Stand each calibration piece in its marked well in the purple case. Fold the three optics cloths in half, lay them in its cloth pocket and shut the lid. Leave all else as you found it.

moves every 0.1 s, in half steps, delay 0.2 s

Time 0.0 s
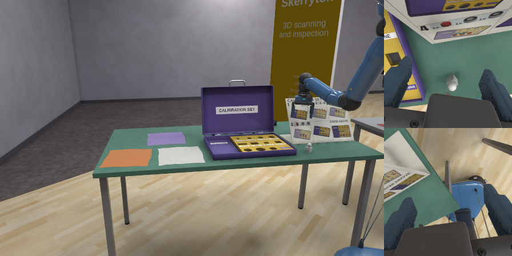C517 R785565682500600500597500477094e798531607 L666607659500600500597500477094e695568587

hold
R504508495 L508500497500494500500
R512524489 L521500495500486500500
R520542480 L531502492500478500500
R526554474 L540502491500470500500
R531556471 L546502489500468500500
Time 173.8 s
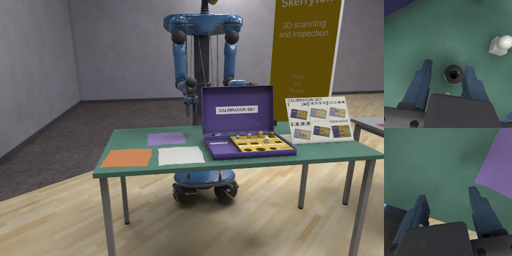C517 R498618727500600500425500434056e476573803 L590619737460576449421500562043e577574838

hold
hold
hold
hold
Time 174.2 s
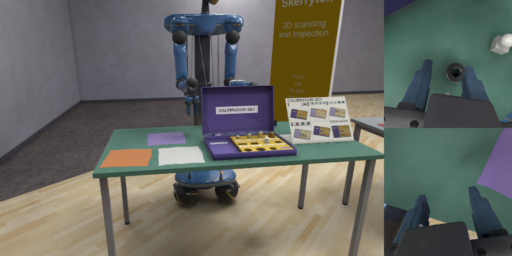C517 R498618728500600500425500434056e478573804 L591619737460576449421500562043e578574838

hold
R521502505
R541506510
R560510511
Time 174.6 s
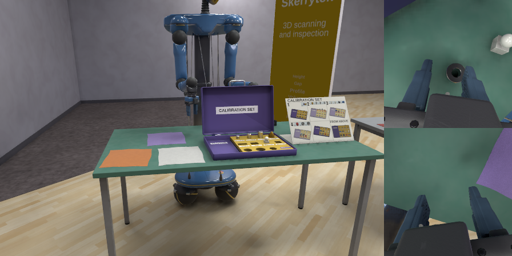C517 R499618728500600500425500434056e478573804 L591619737460576449421500562043e578574838

R572512515
R578514516500498500500
R579512515
R578512516
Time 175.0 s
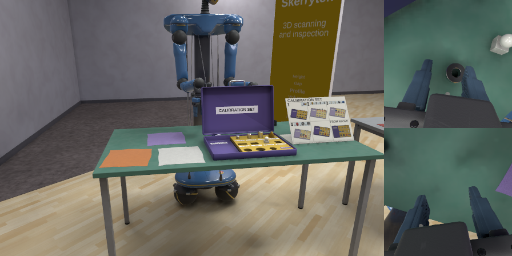C517 R513621731500600500425500434056e480573803 L591619737460576449421500562043e578574838

R576514517
R576512514
R576512514
R574514514
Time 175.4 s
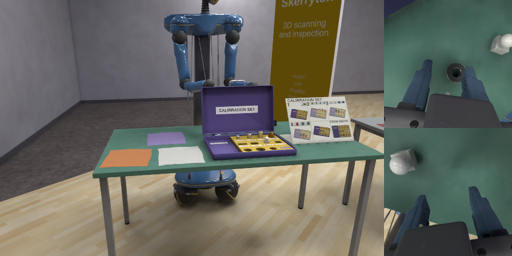C517 R530624734500600500425500433056e485572800 L591619737460576449421500562043e578574838

R568520516500498500500
R553534512
R535548507500500497497
R515560504500500497497
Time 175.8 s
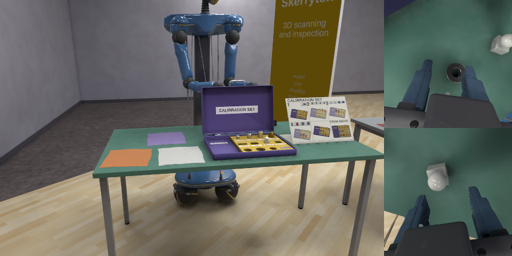C517 R546628737499600500426499433056e493570797 L591619737460576449421500562043e578574838

R503562500
R500552500
R500538500
R500520500
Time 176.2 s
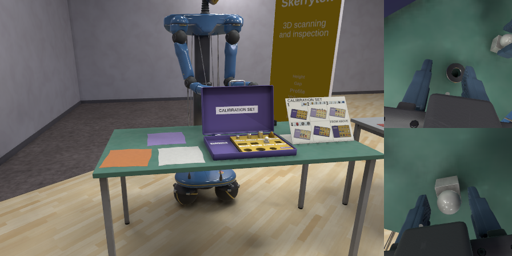C517 R549641737500600500426500433053e496569795 L591619737460576449421500562043e578574838

hold
hold
R498498501500500500460
R498498501500500500460
R500500500500500500460
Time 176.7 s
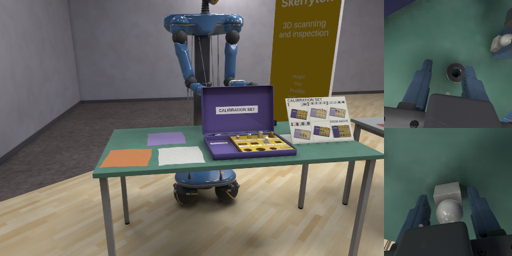C517 R549645737500600500426500433053e496569794 L591619737460576449421500562043e578574838

hold
R500500500500500500460
R500498500500500500490
R500498500500500500490
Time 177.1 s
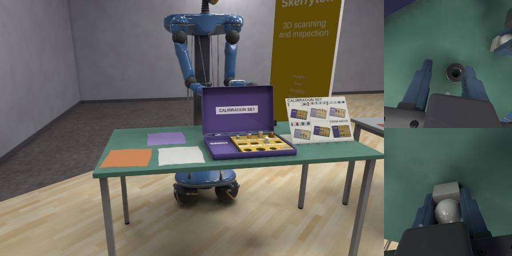C517 R549645737500600500426500433034e496569794 L591619737460576449421500562043e578574838

R500498500500500500490
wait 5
R497474500500502500500
R492448499498504501500
R480434497498508501500
R468430496500512500500
R444446491501518502500
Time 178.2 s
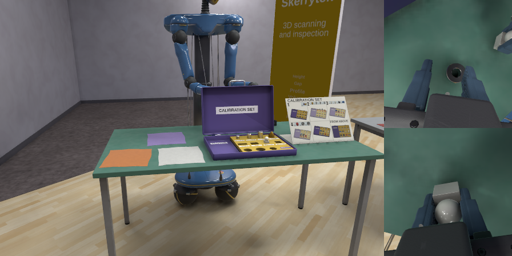C517 R549640737500600500425500434034e495569796 L591619737460576449421500562043e578574838

R422466484501524502500
R411476482500526500500
R408480482500526500500 L496500498
R408480482500526500500 L484504487
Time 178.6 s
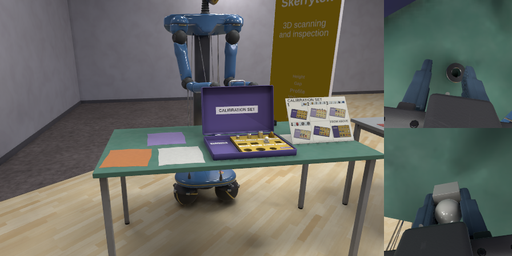C517 R537628735500600500417500445034e489571799 L591619737460576449421500562043e578574838

R408480482501526502500 L468508476
R408480482500526503500 L453514465
R408480482498526501500 L443518457
R414482483500524500500 L439518455
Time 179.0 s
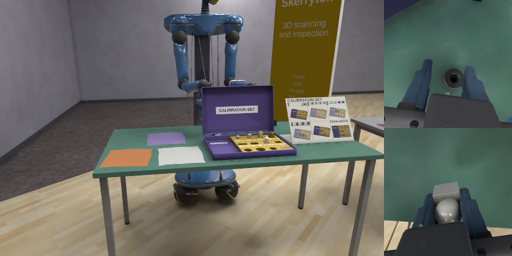C517 R516623731500600500407500463034e482573803 L587620734460576449421500562043e579574837

R422484484501522502500 L438516454500498500500
R437486488500518503500 L436516455
R454488491498512501500 L438516454
R477494495500506500500 L439518455
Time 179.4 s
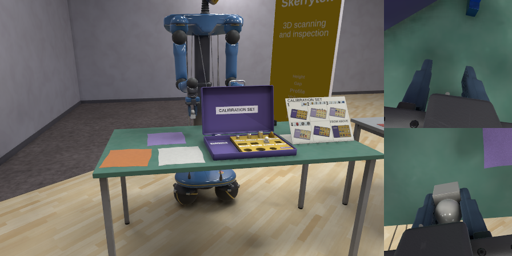C517 R497619728500600500402500480034e478573804 L574624724461577449421500561043e581574832

L439518455
L440518454
L440516454
R500498500 L443516457500498500500
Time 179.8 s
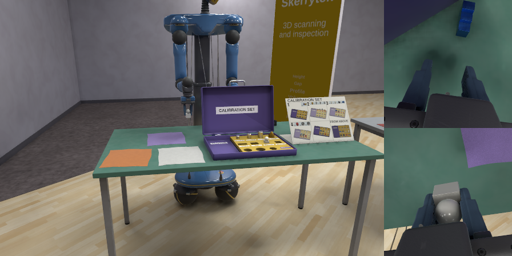C517 R491618726500600500401500486034e477573804 L560628714461577449421500561043e581574823

L448514461
L456510470
L470506479
L486504490
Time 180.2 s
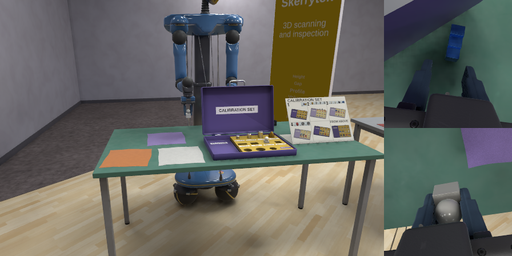C517 R491618726500600500401500486034e477573804 L547632704461577449420500560043e579572812

L496500498
hold
hold
L500500500500500500497
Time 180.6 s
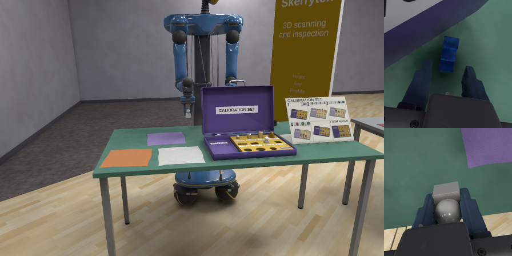C517 R491618726500600500401500486034e477573804 L542633701461577449420500560043e577571809

L499504498
L497506495
L495508493
L497508495
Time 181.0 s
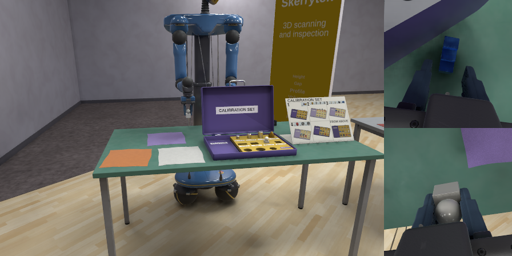C517 R491618726500600500401500486034e477573804 L542634701461577449420500560043e577571808

L497508495
L497508495
L495508496
L494506495
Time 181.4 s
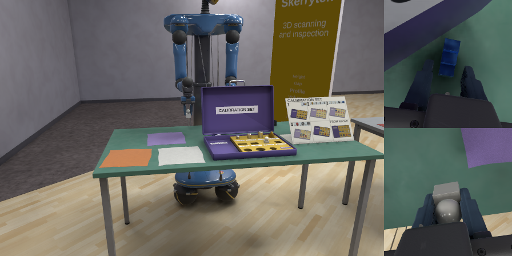C517 R491618726500600500401500486034e477573804 L541636699461577449420500560040e577570806

L495506493
L497506495
L497508495
L497508495
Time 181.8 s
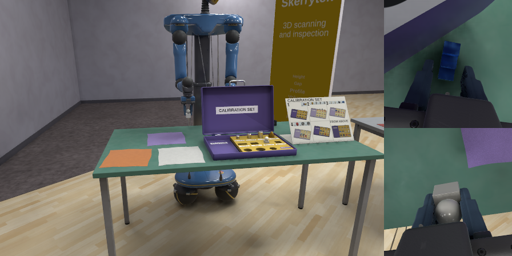C517 R491618726500600500401500486034e477573804 L540638698461577449420500560040e576570804

L497508495
L497508495
L497508495
L497508495
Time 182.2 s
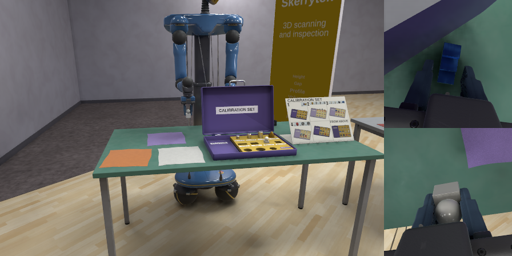C517 R491618726500600500401500486034e477573804 L539640697461577449420500560040e576569802

L497508495
L495508493
L495508493
L497506495
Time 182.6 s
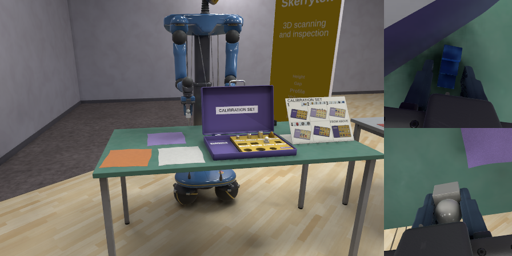C517 R491618726500600500401500486034e477573804 L538642696461577449420500560040e575568800

L496506498
hold
hold
hold
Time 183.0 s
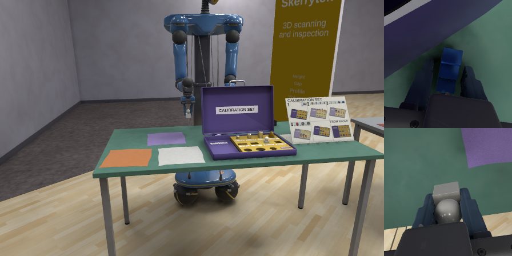C517 R491618726500600500401500486034e477573804 L537643695461577449420500560040e574567797

L500498500500500500460
hold
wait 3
L501500502
hold
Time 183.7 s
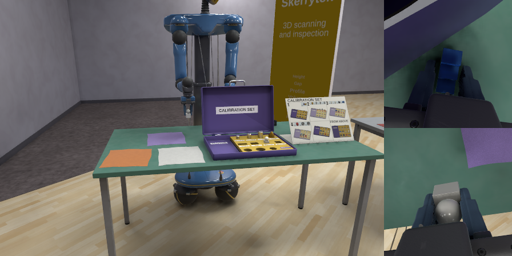C517 R491618726500600500401500486034e477573804 L537643695461577449420500560028e574567797

hold
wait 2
L508486514
L514468530
L519454540
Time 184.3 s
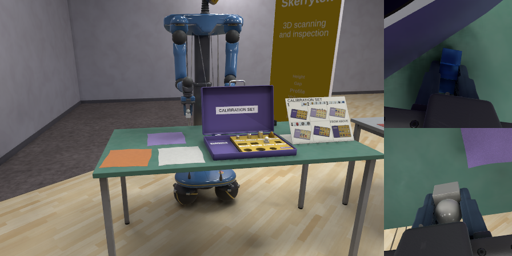C517 R491618726500600500401500486034e477573804 L538643695461577449420500560024e574567797

L525450549498502501500
L529460548498512501500
L534470544500524500500
L540478543500528500500
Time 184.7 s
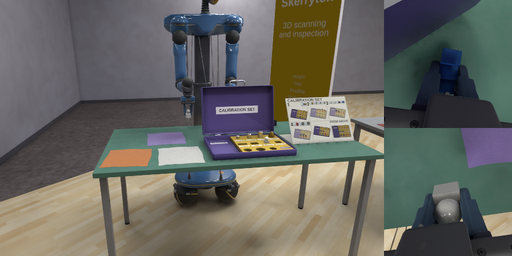C517 R491618726500600500401500486034e477573804 L543633705460577449421500562024e578572810

L543482540500528500500
L543484540500528500500
L542482541500528500500
L543482543500530500500
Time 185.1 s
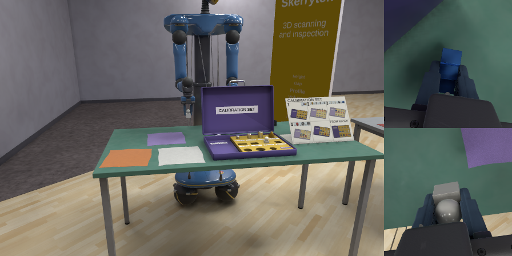C517 R491618726500600500401500486034e477573804 L552629714451577458435500576024e581573817

L545482542500530500500
L545482542500528500500
L545484542500528500500
L545484542500528500500
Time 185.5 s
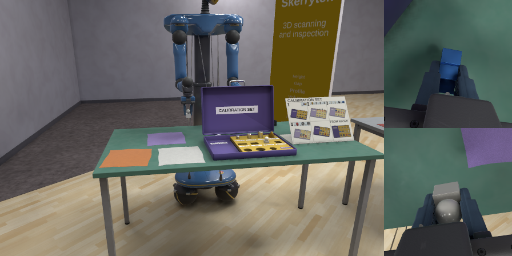C517 R491618726500600500401500486034e477573804 L562625723443577470454500589024e583574820

L545482542500528500500
L541482540501528502500
L537484535501526502500
L531488530500520500500
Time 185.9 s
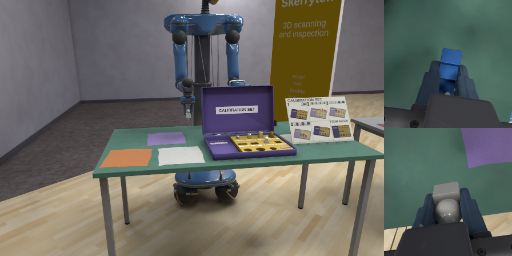C517 R491618726500600500401500486034e477573804 L572621733438577482473500596024e585574820

L522490521500514500500
L513494511500508500500
hold
hold
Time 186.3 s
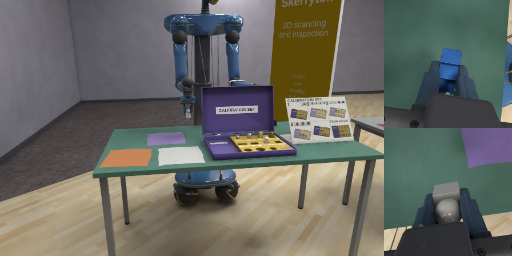C517 R491618726500600500401500486034e477573804 L578619738436577491486500599024e586573819

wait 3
B500497500
B500493500
B499487500
B499482500
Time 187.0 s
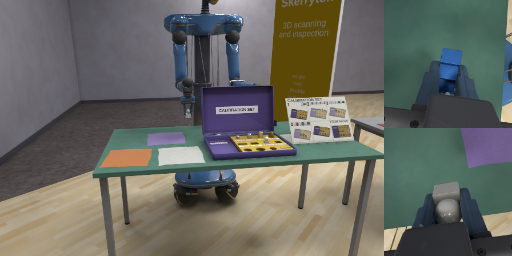C517 R491618726500600500401500486034e477573804 L578619738436577491487500599024e586573818

B499477500
B499473500
B499468499
B499464499
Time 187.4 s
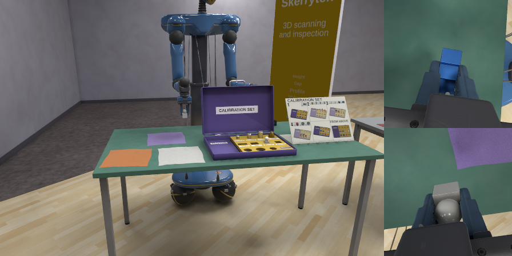C517 R483618726500600500401500486034e469573803 L570619738436577491487500599024e579573817

B498460500
B498457500
B498453500
B498450500
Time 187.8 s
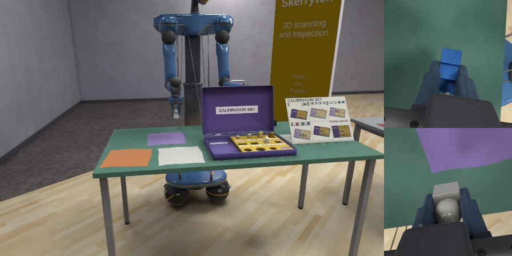C517 R468618724500600500401500486034e453573802 L554619736436577491487500599024e563573816

B498447500
B498444499
B498442499
B498441500
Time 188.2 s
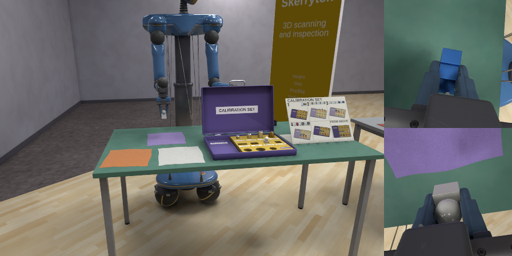C517 R445618722500600500401500486034e431573799 L532619734436577491487500599024e541573814

B498440500
B498439500
B498439500
B497439499
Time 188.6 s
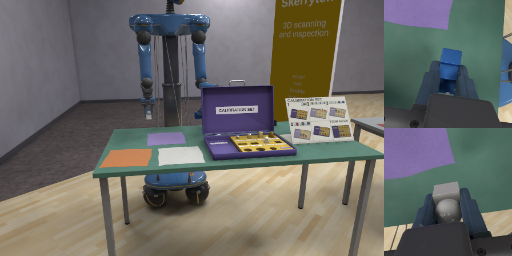C517 R419618719500600500401500486034e405573797 L506619731436577491487500599024e515573811

B497439499
B498440500
B498442500
B498445499
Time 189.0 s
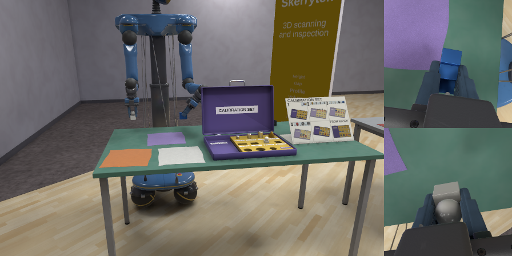C517 R391618717500600500401500487034e377573794 L478619728436577492487500599024e487573808

B498447499
B498449500
B498452500
B498456500
